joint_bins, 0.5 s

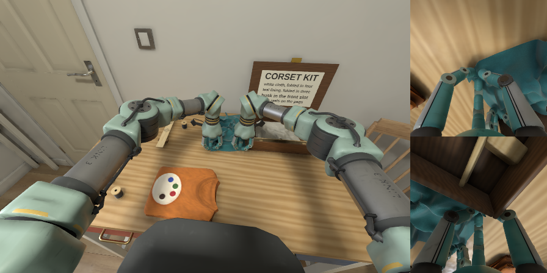R joints 85 12 -98 54 -118 95 13, 631 -103 16, 1 1 -100, -100 1 -1, 6, tips 0 -8 147, 11 6 147, -11 6 147. L joints 87 4 -103 51 -111 92 31, 620 37 16, 1 0 -100, 98 21 1, 9, tips 0 8 148, 12 -8 148, -13 -8 148. Torso joints 313. Base. Camera 108 9 554, 73 8 -68, 11 -99 0

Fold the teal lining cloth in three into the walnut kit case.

128 128 128 128 128 128 128 0 128 136 123 118 122 122 138 122 122 128 128 128 128 128 128 128 13 128 116 120 112 137 117 145 138 116 128 128 128 128
